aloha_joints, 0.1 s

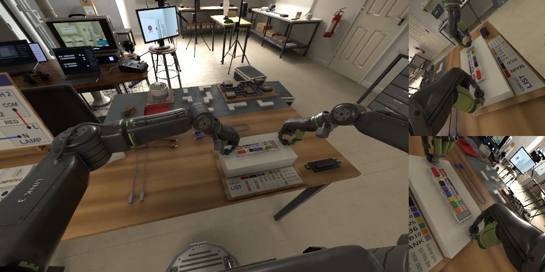R joints 91 85 -102 98 105 -45 -27, 455 -424 97, -1 1 -100, 85 52 0, 9, tips 15 30 124, 18 64 125, 7 45 63, -10 42 57, -22 41 51. L joints 80 5 -89 83 81 -52 -2, 444 -163 95, 1 0 -100, -18 98 0, 10, tips 17 -29 124, 17 -63 125, 6 -45 63, -10 -42 56, -22 -42 51. Torso joints 445. Camera 103 -17 565, 68 -11 -73, -16 -99 0
[1.399, 0.089, -1.547, 1.444, 1.414, -0.910, -0.041, 0.10, 0.017, -0.029, 0.124, 0.017, -0.063, 0.125, 0.006, -0.045, 0.063, -0.010, -0.042, 0.056, -0.022, -0.042, 0.051, 1.594, 1.482, -1.786, 1.703, 1.830, -0.784, -0.467, 0.09, 0.015, 0.030, 0.124, 0.018, 0.064, 0.125, 0.007, 0.045, 0.063, -0.010, 0.042, 0.057, -0.022, 0.041, 0.051, 0.445]

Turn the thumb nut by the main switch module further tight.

[1.371, 0.061, -1.494, 1.341, 1.590, -0.977, -0.401, 0.00, 0.020, -0.055, 0.115, 0.020, -0.039, 0.116, 0.006, -0.046, 0.063, -0.010, -0.042, 0.056, -0.021, -0.041, 0.051, 1.595, 1.513, -1.788, 1.836, 1.457, -0.743, 0.113, 0.00, 0.021, 0.055, 0.115, 0.020, 0.041, 0.116, 0.007, 0.045, 0.063, -0.010, 0.042, 0.056, -0.021, 0.041, 0.051, 0.445]
